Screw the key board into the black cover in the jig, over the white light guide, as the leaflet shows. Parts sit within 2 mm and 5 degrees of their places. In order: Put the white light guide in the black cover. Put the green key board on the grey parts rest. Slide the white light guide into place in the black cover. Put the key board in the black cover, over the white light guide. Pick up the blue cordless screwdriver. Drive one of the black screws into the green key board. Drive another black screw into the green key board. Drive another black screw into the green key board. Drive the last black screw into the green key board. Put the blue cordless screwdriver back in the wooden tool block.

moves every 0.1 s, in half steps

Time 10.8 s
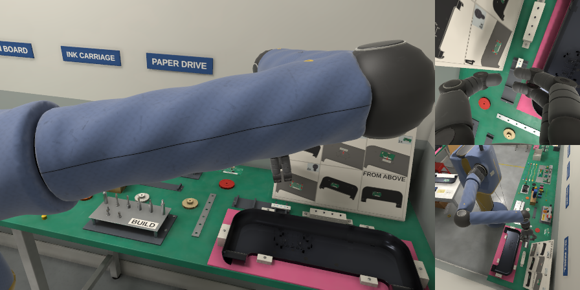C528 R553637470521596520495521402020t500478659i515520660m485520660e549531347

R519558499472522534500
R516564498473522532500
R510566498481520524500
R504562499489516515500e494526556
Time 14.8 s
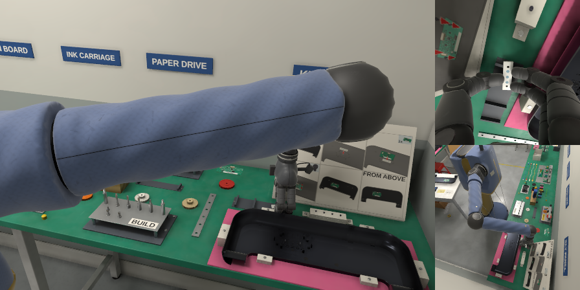C528 R555667466500600500499500400011t500482659i515516660m485516660e548541365

Rt500503499i500498499
Rt500503499
hold
hold
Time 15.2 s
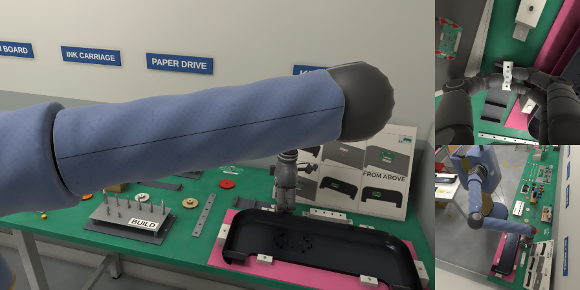C528 R555667466500600500500500400011t500483659i515516660m485516660e548542365

hold
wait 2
R497492499
R497486499
R497476499
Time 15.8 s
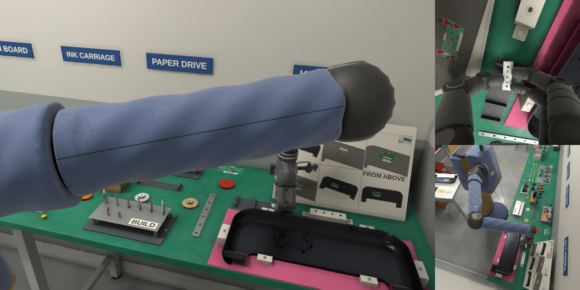C528 R555666466500600500499500400011t500483659i515516660m485516660e548541365

R497460499
R497446499503502497500
R497434497512504487500
R495428493521504477500
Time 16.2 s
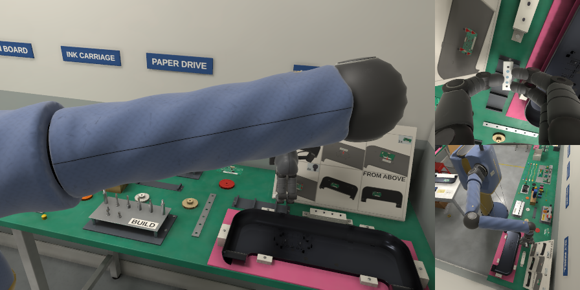C528 R555655466506600506498506400011t500483659i515516660m485516660e549538359

R494434479528506468500
R492446467531506464500
R491462454533506464500e510530385
R491472442534508466500e505536378
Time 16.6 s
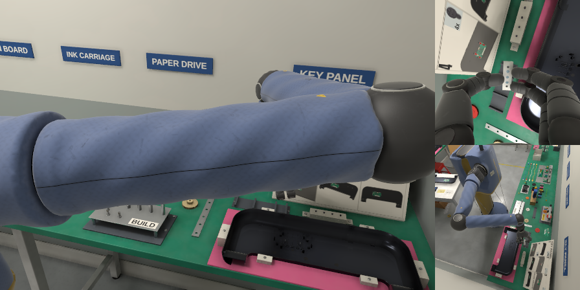C528 R555644459531591527498529404011t500483659i515516660m485516660e551541337

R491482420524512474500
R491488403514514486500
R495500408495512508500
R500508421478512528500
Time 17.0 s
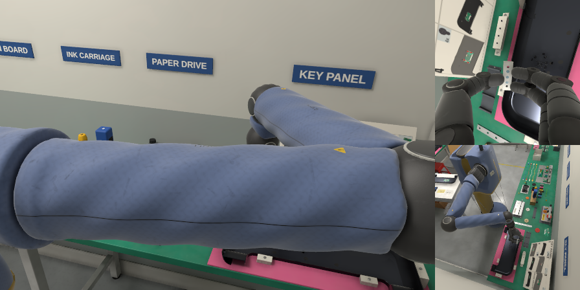C528 R554643441537589529491534406011t500483659i515516660m485516660e551550315

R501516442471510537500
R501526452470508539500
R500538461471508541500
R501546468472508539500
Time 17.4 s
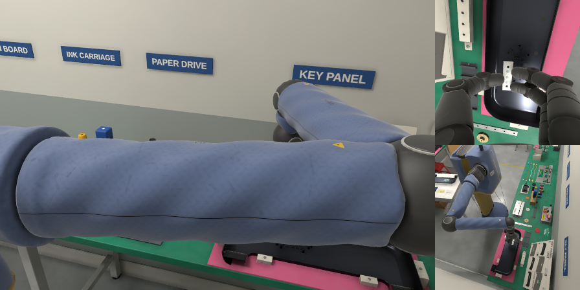C528 R554651431511599508478511403011t500483659i515516660m485516660e551549317

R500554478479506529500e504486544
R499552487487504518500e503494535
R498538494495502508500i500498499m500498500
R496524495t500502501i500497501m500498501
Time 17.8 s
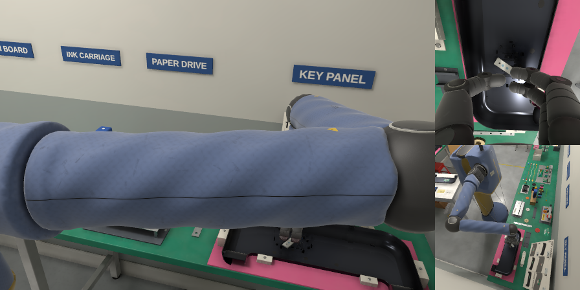C528 R554661428500600500475500403006t500485658i515514659m485514659e552548324

R497508499t500503501i500496501m500496501
Rt500504501i500496501m500496501
Rt500504500i500495500m500495500
Rt500498500i500502500m500502500
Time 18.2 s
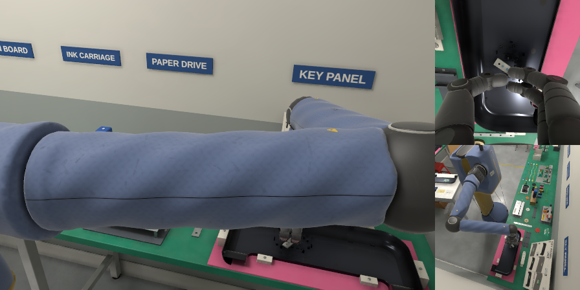C528 R554662428500600500476500403000t500489659i515509660m485509660e552548324

R497492499500504500500t500490500i500510500m500510500
R497488499500510500500
R497486499500524500500
R497488499500538500500
